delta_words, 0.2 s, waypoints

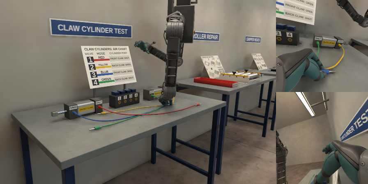R 43 18 1755, 11 41 -90, -72 -60 -36, 96, tips 15 -12 123, 21 106 124, 4 106 125, -13 107 122. L 225 396 1445, 50 70 50, 71 0 -71, 0, tips 15 -36 124, 16 -58 126, 7 -44 68, -10 -40 60. Base. Camera 413, 0 21 98, 100 -1 0

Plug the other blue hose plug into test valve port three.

R right 0t500500500i500500500m500500500r500500500 L right 1 tipaway 0 close 1t500504500i500497499m500499504r500500505 B500500499
